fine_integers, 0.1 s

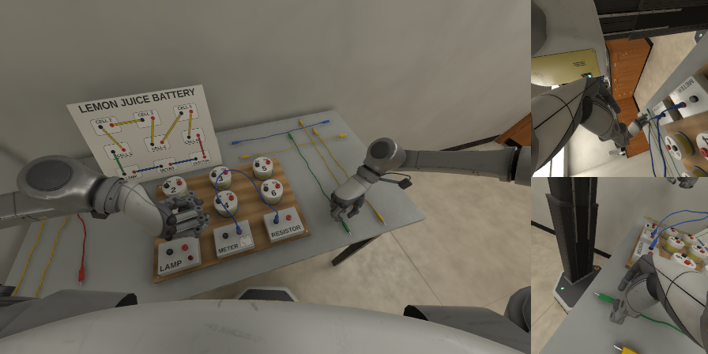R 396 -246 31, -29 -11 -95, -36 93 0, 9, tips 17 33 122, 18 69 124, 7 47 80, -11 43 71. L 311 141 240, 54 -68 -50, 78 63 0, 11, tips 16 -31 123, 18 -70 123, 7 -47 80, -11 -43 71. Base. Camera 127 3 616, 59 2 -81, 4 -100 0
39566,-24613,3119,5147,-27845,756,906,1677,3268,12177,1816,6889,12387,703,4698,8010,-1113,4314,7096,31124,14119,24049,9247,19337,-5368,1064,1647,-3138,12268,1811,-6965,12332,662,-4678,7965,-1109,-4321,7093,0,0,0

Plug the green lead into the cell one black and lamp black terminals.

38881,-24917,2452,5153,-27847,756,894,1665,3318,12220,1808,6877,12429,699,4670,7945,-1112,4347,7087,31149,14121,24072,9245,19338,-5371,1083,1666,-3154,12270,1801,-6939,12319,626,-4704,7940,-1109,-4333,7030,-5,-12,-4
